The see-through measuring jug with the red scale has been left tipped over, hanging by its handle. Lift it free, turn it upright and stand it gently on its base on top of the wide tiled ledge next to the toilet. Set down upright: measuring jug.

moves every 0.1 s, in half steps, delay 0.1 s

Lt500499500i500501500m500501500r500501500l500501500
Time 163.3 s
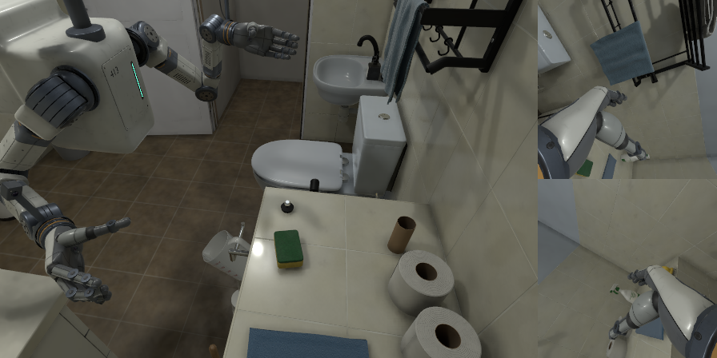C543 R434608320598483498498500400096t515488623i521606624m504606625r487607622l472604602e338626389 L502569450539482410410473466096t515512623i521394624m504394625r487393622l472396602e442632511

L499510496503502495500t500489501i500512501m500512500r500512500l500509505
L496524489511506488500i500513501l500508504
L494542480517510479500t500485501i500513501m500512500r500512500
L489558473522514472500t500487500i500512500m500512500r500512500l501510504
L484574468525516467500t500487500i500511500m500512500r500512500l500513502
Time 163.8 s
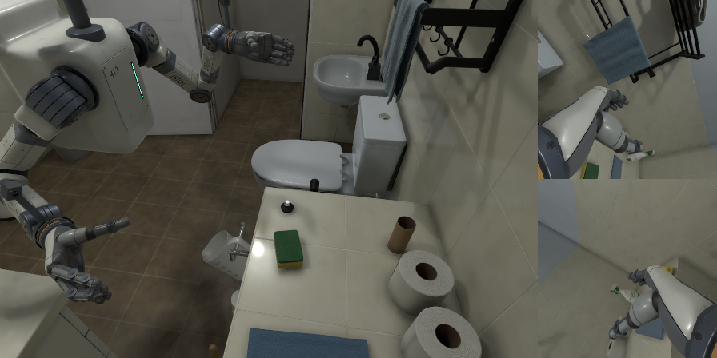C543 R434608320598483498498500400096t515488623i521606624m504606625r487607622l472604602e338626389 L500578446530488406405491471070t515496625i521411626m504409625r488408622l473408608e433636514

L479586465528518463500t500488500i500510500m500512500r500512500l500513501
L475592464530518463500t500499500i500499500m500501500r500506500l500505500
L471592465528516463500t500490499i500504499m500502499r500505500l500502499
L466592466528516463500t500497500i500505500m500505500r500504500l500502500
L464590468528516465500i500505500m500505500
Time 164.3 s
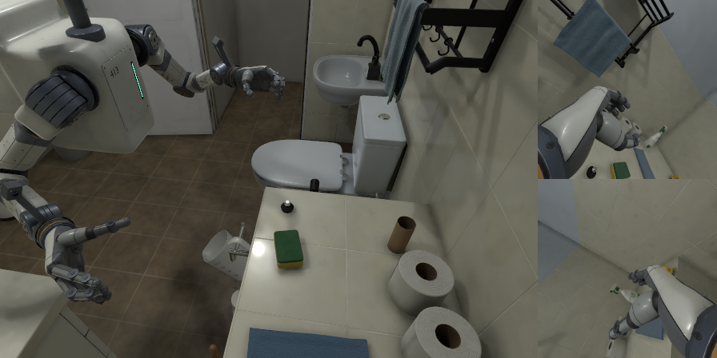C543 R434608320598483498498500400096t515488623i521606624m504606625r487607622l472604602e338626389 L493603436514507401405529488047t515483624i521421625m504419625r488421622l473420609e420633525

L460590469528518465500t500500501i500503500m500504500
L457590470527518467500t500491499i500505500
L457588472525516467500t501480496i500510498m500504499
L457588472525516467500t500501500i500499500m500501500
L454588474527516467500
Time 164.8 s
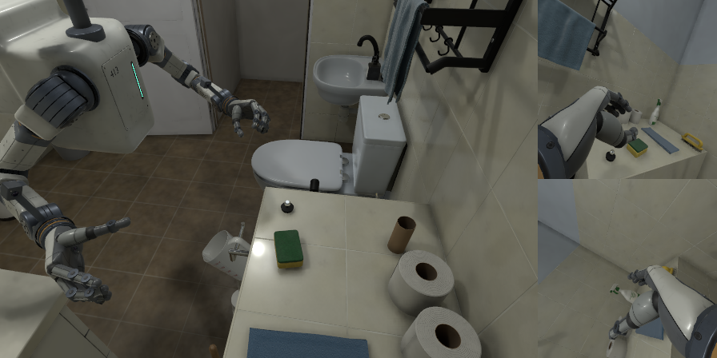C543 R434608320598483498498500400096t515488623i521606624m504606625r487607622l472604602e338626389 L481628428505528404419558513028t516471623i521430624m504425625r488423622l473421609e421628531

L452590476527516467500i500494501
L452590476527516467500
L452588477528518465500
L453590480528518465500e499514484
L453592480528516465500e496518481
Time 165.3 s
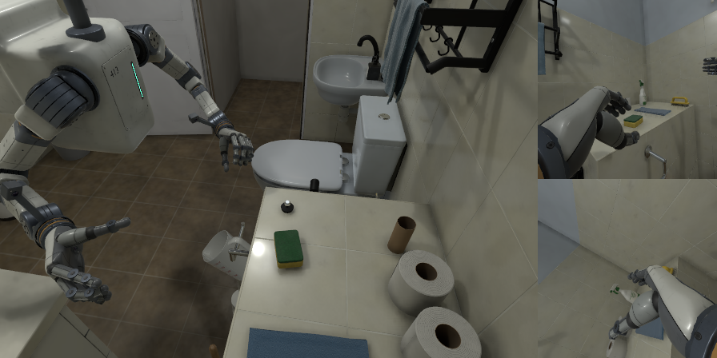C543 R434608320598483498498500400096t515488623i521606624m504606625r487607622l472604602e338626389 L469653422505551414445573540043t515482625i521424625m504424625r488423622l473421609e421631528

L451592479530516465500e498518481
L453592482530518463500
L454592484530518463500
L456592485530518463500
L458596487531518462500
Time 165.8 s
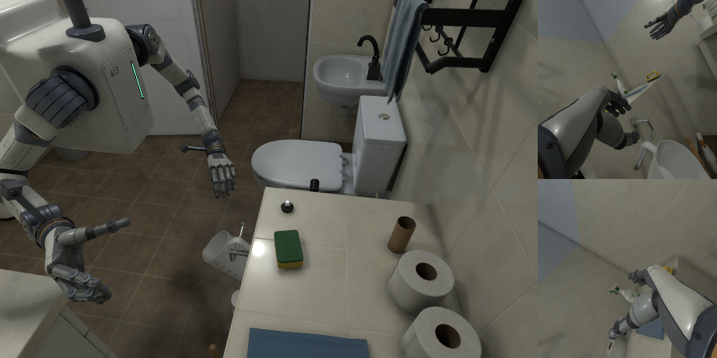C543 R434608320598483498498500400096t515488623i521606624m504606625r487607622l472604602e338626389 L456679417514570430479571567043t515483625i521424625m504424625r488423622l473421609e421636522

L457598489531518462500
L459596489531518462500
L461596492533520462500
L467586493530518465500
L473574494525514469500
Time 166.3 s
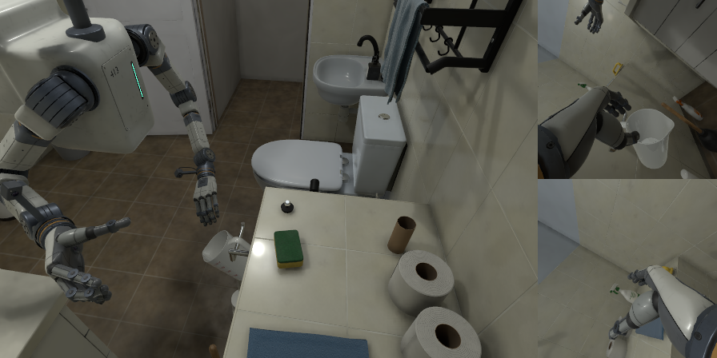C543 R434608320598483498498500400096t515488623i521606624m504606625r487607622l472604602e338626389 L447705415530580448514550585043t515483625i521424625m504424625r488423622l473421609e418642513

L478560497522512474500
L486544499516510481500
L492526498508506490500
L496510499503502497500
L500502500
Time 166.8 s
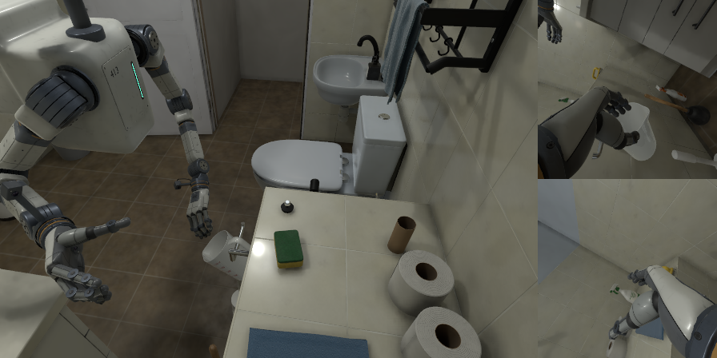C543 R434608320598483498498500400096t515488623i521606624m504606625r487607622l472604602e338626389 L444716414539580455527536589043t515483625i521424625m504424625r488423622l473421609e416645507

L500500500
hold
L511508498
L526520495498500498500t500497500i500501500m500501500r500501500
L537532491t500494500i500505500m500504500r500505500l500504500
L539538492t500493500i500506500m500506500r500506500l500505500
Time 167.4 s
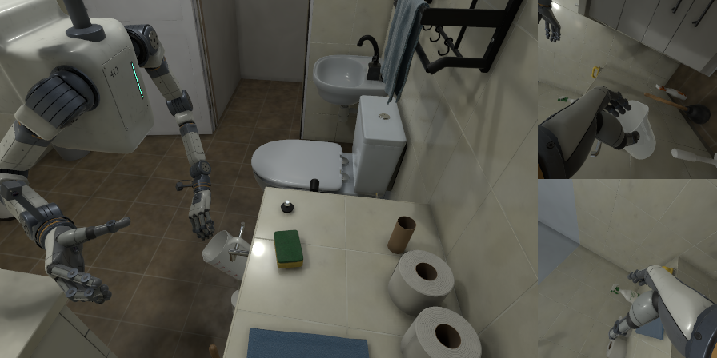C543 R434608320598483498498500400096t515488623i521606624m504606625r487607622l472604602e338626389 L447719414540580455528537589042t515481625i521424625m504424625r488423622l473422609e417646502

L536536493t500488500i500512500m500511500r500512500l500511500
L529532496t500495500i500510500m500511500r500511500l500511500
L521522496t500495500i500505500m500505500r500505500l500505500
Lt500500499m500499500r500503500l500504500
L502502500t500493498i500503499m500500499
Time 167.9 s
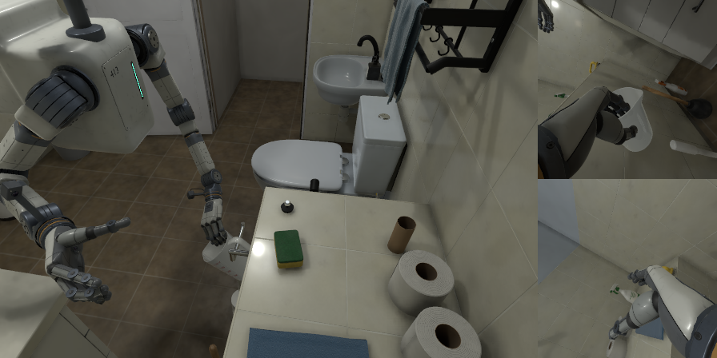C543 R434608320598483498498500400096t515488623i521606624m504606625r487607622l472604602e338626389 L455727412540580454528537589020t515471625i521436625m504436625r488436622l472434609e420647493

Lt500499500i500501500m500500501r500503500l500503500
Lt500492499i500505499m500503500r500504500l500504500
Lt500498501i500504501m500504501r500506500l500506500
Lt500497501m500505500r500506500l500506500
Lt499504500i500504500m500505500r500506500l500499500
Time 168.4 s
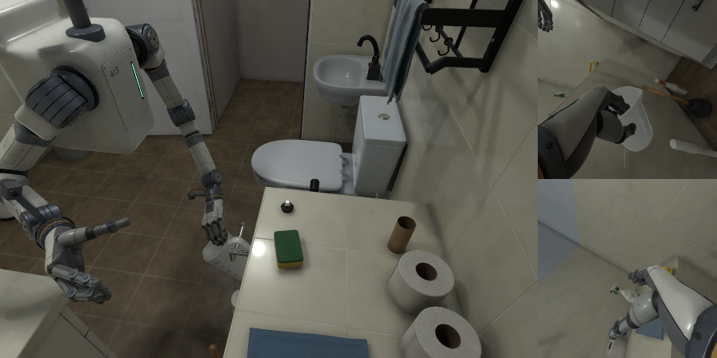C543 R434608320598483498498500400096t515488623i521606624m504606625r487607622l472604602e338626389 L455727412540580455528537589011t515466624i521441626m504438626r488441622l472440610e420647493

Li500507500m500506500r500506500
Lt500503500m500505500r500505500
Li500506500m500505500
Lm500506499
Lt501486496i499509497m500504498l500502500
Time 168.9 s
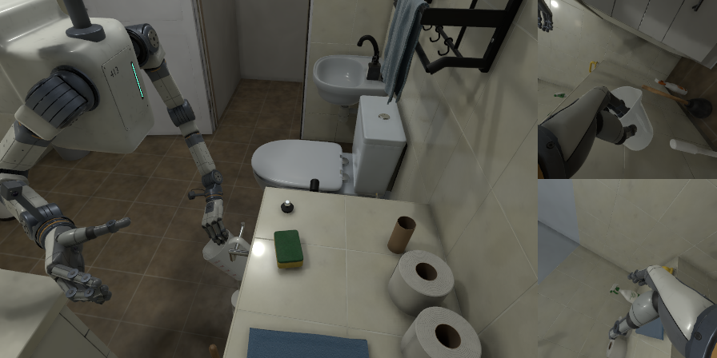C543 R434608320598483498498500400096t515488623i521606624m504606625r487607622l472604602e338626389 L455727412540580455528537589007t515470625i521448626m504446626r487449622l472438610e420647493

Lt503473490i498515493m500506496r500504500
Lm500504497
Lt502477491i500515493l501502499
Lt502479491i503519491m500502499l501502499
Lt502477491i502521491m501503499
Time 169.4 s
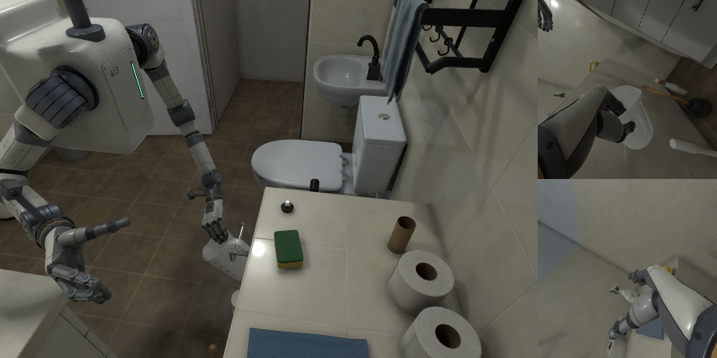C543 R434608320598483498498500400096t515488623i521606624m504606625r487607622l472604602e338626389 L455727412540580455527537589000t515463623i517449625m504452622r487452622l472440609e420647493

Lt502475489i501522490m501504499l499500500
Lt502472487i499524488m501504498r500501499
L498502500500500500500t501472487i498524488m500504498l500501500
L494490501l501501500
L487474503t500472487r501504498
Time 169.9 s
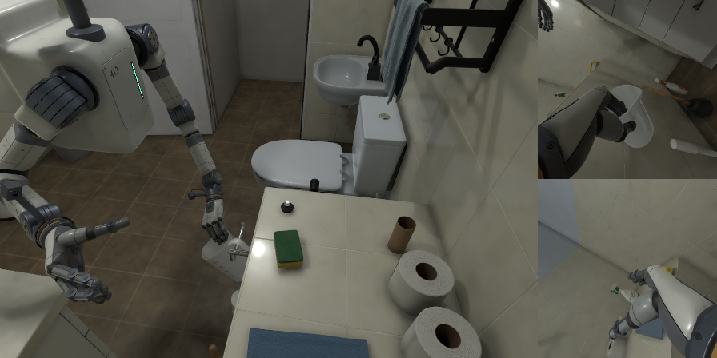C543 R434608320598483498498500400096t515488623i521606624m504606625r487607622l472604602e338626389 L455727412540580455527537589000t517463623i521449626m505453622r487453622l472441609e420647494

L476458505
L464446505
L456440507
L451436508
L451436508
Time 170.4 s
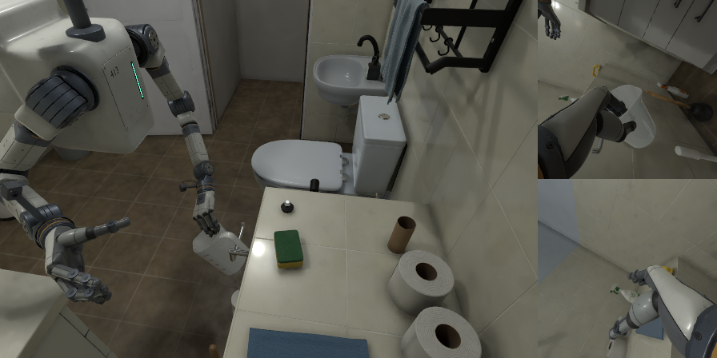C543 R434608320598483498498500400096t515488623i521606624m504606625r487607622l472604602e338626389 L446714414540580455527536589000t517463624i521449626m504453622r488453621l473441609e418643509

L451438508
L460448506
L471458504t498472487i498522489
L483474503
L494488501
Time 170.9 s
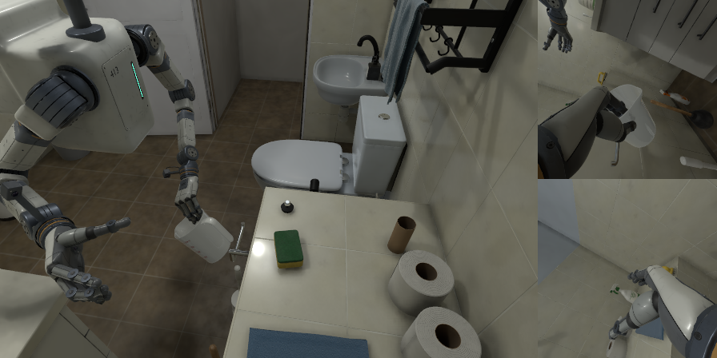C543 R434608320598483498498500400096t515488623i521606624m504606625r487607622l472604602e338626389 L436700416540580455527536589000t517463624i521449626m504453622r487453622l473441609e417639518

L498496500
hold
hold
L504488499499498504500
L511470498500496508500
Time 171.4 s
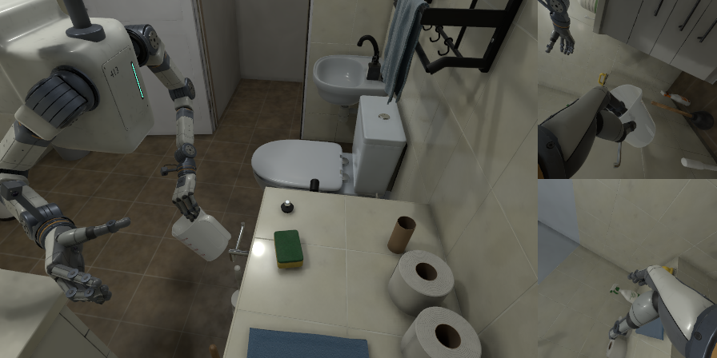C543 R434608320598483498498500400096t515488623i521606624m504606625r487607622l472604602e338626389 L435699416539580455526537589000t517463624i521449626m504453622r487453622l473441609e418639519

L517450497499494512500
L519434496501492516500t497472487l500501500
L524420495502490521500
L528406496503488525500
L530400494504488528500
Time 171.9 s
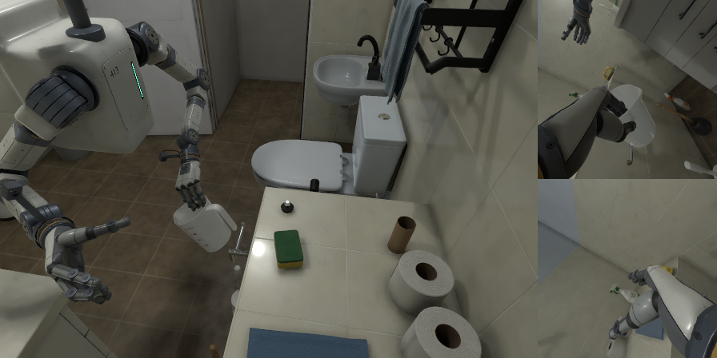C543 R434608320598483498498500400096t515488623i521606624m504606625r487607622l472604602e338626389 L440680415528587459512539591000t517463624i521449626m504453622r487453622l472441609e436629522

L532396494504488528500e580436497
L532394493502488527500
L530396492502488527500
L535396491502486527500t496473487m500504497l501502500
L540400492502486527500
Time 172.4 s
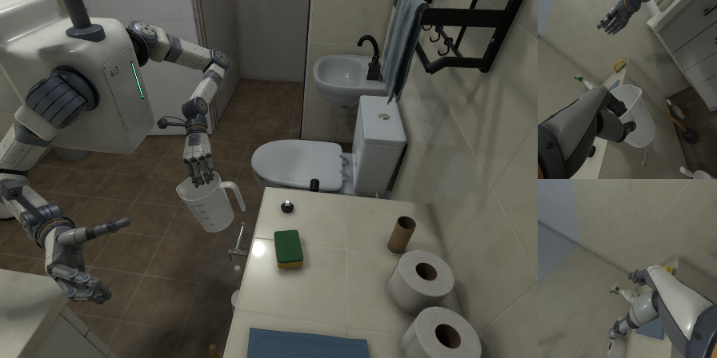C543 R434608320598483498498500400096t515488623i521606624m504606625r487607622l472604602e338626389 L448653414509593465492536593000t516463623i521449626m504453622r487453622l473442609e454612520

L553406489503486525500
L566416487502484521500
L579432484501482516500
L587450484499484514500e522448482
L600466482498484508500e520456482
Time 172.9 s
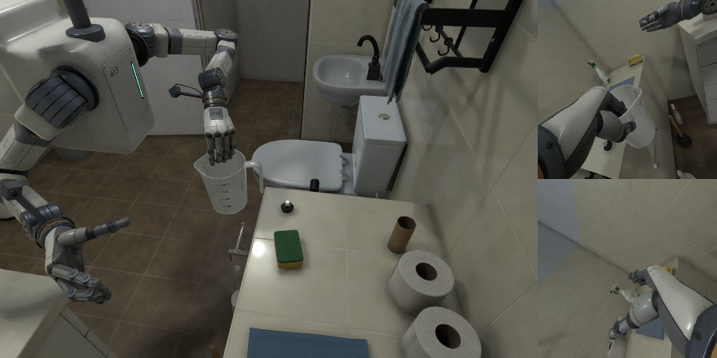C543 R434608320598483498498500400096t515488623i521606624m504606625r487607622l472604602e338626389 L466633410496594467473531591000t516463623i520449626m504453622r488453622l473443609e463594517

L602482483500484502500e518474475
L602494483500484500500
L604498483498484500500
L604500483498484500500
L604500483500484498500t495473488m501504498l500502499
